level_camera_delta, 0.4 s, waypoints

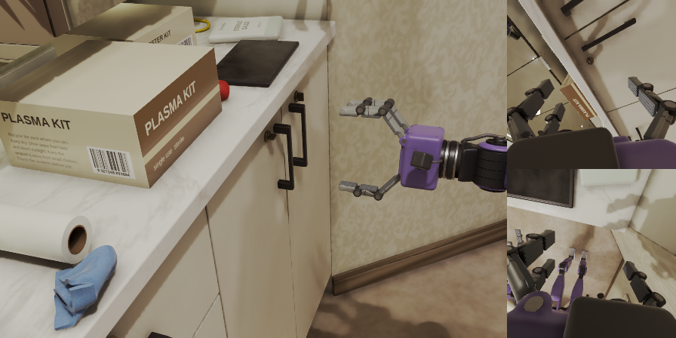R 145 280 1187, 0 100 0, 37 0 93, 128. L 111 497 836, -93 0 37, -9 97 -23, 128. Camera 1322, -5 53 84, 100 9 0

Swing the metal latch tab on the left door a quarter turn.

done
